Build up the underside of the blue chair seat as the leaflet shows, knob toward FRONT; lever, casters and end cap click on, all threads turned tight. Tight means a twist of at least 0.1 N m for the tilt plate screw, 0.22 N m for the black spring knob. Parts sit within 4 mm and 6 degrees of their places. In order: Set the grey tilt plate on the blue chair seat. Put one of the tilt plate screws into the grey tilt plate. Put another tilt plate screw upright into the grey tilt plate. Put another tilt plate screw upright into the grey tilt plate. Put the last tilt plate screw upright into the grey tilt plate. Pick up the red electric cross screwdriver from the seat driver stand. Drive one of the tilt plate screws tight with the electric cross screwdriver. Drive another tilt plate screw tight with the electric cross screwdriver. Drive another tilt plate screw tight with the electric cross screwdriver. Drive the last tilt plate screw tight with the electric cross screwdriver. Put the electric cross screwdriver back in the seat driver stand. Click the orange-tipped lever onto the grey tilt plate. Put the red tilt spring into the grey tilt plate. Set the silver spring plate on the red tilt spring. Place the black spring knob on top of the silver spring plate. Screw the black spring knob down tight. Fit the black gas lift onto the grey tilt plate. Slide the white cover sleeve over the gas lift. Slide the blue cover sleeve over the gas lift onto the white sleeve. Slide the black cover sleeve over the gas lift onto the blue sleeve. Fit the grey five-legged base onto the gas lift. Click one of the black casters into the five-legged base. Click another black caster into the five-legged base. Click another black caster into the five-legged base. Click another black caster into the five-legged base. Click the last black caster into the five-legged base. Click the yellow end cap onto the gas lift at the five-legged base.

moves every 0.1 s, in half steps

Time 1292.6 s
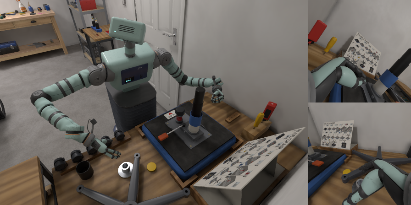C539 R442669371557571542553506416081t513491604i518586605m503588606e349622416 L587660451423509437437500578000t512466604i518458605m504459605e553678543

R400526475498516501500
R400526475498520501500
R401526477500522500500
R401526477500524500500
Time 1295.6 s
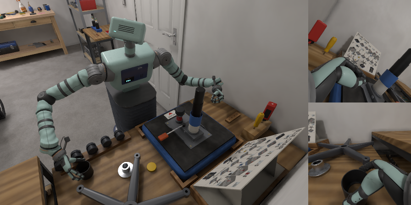C539 R402691357568571518522504403081t513491604i518586605m503588606e339637436 L587660451423509437437500578000t512466604i518458605m504459605e553678543

hold
R499494502
Li500503499
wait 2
Rt500508501i500497500m500496500
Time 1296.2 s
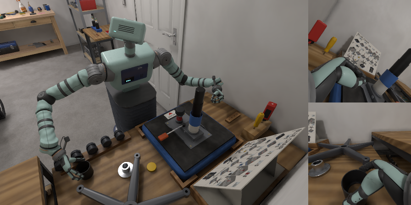C539 R401691357568571518522504402081t513491604i518586605m503588606e339637436 L587660451423509437437500578000t512466604i518458605m504459605e553678543

Ri500497500
Rt500507501i500498500m500496500
Rt500499500i500506498m500496500
Rt500499500m500496500
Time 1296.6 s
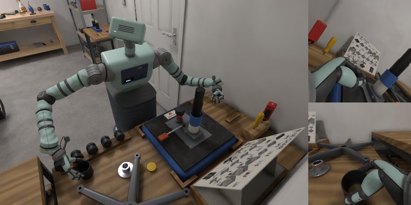C539 R401691357568571518522504402074t513496604i518582607m503583606e339637436 L587660451423509437437500578000t512466604i518458605m504459605e553678543

Rm500496499
Rm500496500 Li500502499
Rm500495500
Rm500495500
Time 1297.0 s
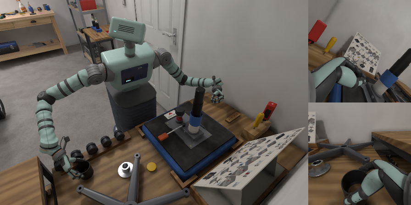C539 R401691357568571518522504402073t513495604i518584606m503577605e339637436 L587660451423509437437500578000t512466604i518458605m504459605e553678543

Rm500495500
Rt500504501i500502500m500499500
Rt500509501i500499500
Rt500513502i500496501m500498500
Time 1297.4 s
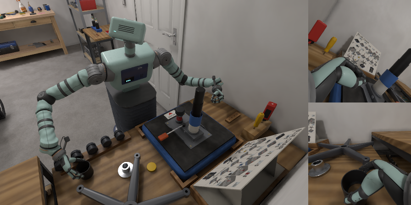C539 R401691357568571518522504402071t513497605i518584606m503577605e339637436 L587660451423509437437500578000t512466604i518458605m504459605e553678543

Rt500510501m500496500
Rt500507501i500497501m500493500
Li499503499
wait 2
R501492502
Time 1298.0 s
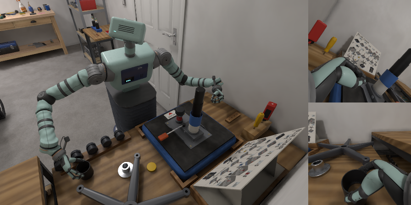C539 R401691357568571518522504402068t513499605i518582607m503578605e339637436 L587660451423509437437500578000t512466604i518458605m504459605e553678543

R501486502
R500470500498502501500e495474497
R500456500e494462493
R502444501 Li500502499
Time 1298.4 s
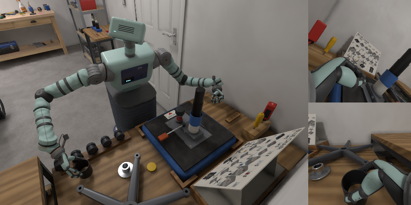C539 R401687357568571517521503402068t513499605i518582607m503577606e338631436 L587660451423509437437500578000t512466604i518458605m504459605e553678543

R506434498500498500500
R515426486498492499500
R528422474497488495500
R542420470495484495500e519496464
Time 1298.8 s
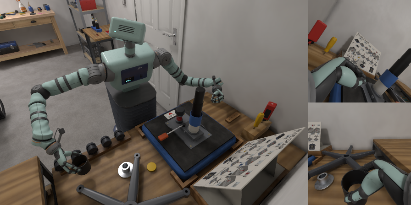C539 R405670354569570519526501403068t513499605i518582607m503577606e338624433 L587660451423509437437500578000t512466604i518458605m504459605e553678543

R553418473495482495500
R560418486495482495500
R568420498495482497500e523490463
R573422511495484497500t499508500
